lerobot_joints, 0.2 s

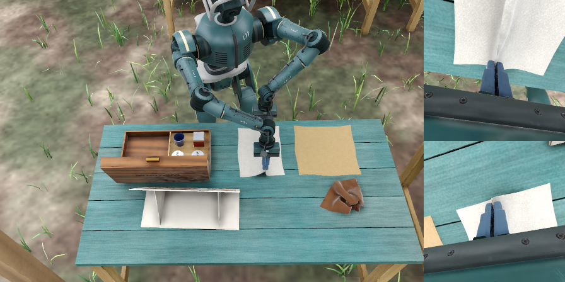R joints 91 6 -110 62 81 -69 84, 607 -47 61, 30 -12 -95, -39 -92 0, 2. L joints 111 14 -129 111 97 -52 65, 385 48 60, 5 -2 -100, -40 -92 0, 2. Torso joints 371. Base. Camera 1397 -536 1558, -55 17 -82, 36 93 -4
{"right_j1.pos": 90.8, "right_j2.pos": 6.2, "right_j3.pos": -110.4, "right_j4.pos": 62.1, "right_j5.pos": 80.8, "right_j6.pos": -69.1, "right_j7.pos": 83.5, "right_grip.pos": 2, "left_j1.pos": 111.4, "left_j2.pos": 14.3, "left_j3.pos": -128.7, "left_j4.pos": 111.0, "left_j5.pos": 97.0, "left_j6.pos": -51.6, "left_j7.pos": 64.9, "left_grip.pos": 2, "t1.pos": 370.9, "forward.pos": 0.0, "left.pos": 0.0, "turn_left.pos": 0.0}

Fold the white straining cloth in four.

{"right_j1.pos": 93.4, "right_j2.pos": 0.7, "right_j3.pos": -108.6, "right_j4.pos": 57.0, "right_j5.pos": 80.8, "right_j6.pos": -72.2, "right_j7.pos": 83.2, "right_grip.pos": 4, "left_j1.pos": 117.0, "left_j2.pos": 22.0, "left_j3.pos": -128.1, "left_j4.pos": 115.4, "left_j5.pos": 97.5, "left_j6.pos": -53.5, "left_j7.pos": 61.0, "left_grip.pos": 3, "t1.pos": 370.8, "forward.pos": 0.0, "left.pos": -0.1, "turn_left.pos": 0.0}
